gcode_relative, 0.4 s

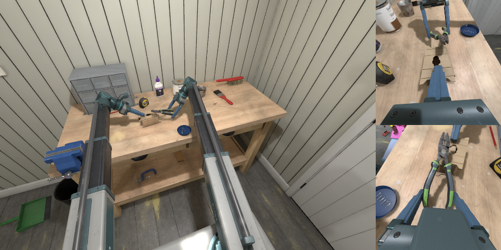R 844 -185 922, -8 62 -78, 99 14 1, 72. L 853 -6 952, 1 -75 -66, -100 -1 0, 0. Camera 37 -28 1574, 69 -24 -68, -33 -94 0

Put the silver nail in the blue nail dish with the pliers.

T1 G91 G1 X-0.8 Y0.9 Z3.1 A1.2 B0.1 C0.0 S63.9
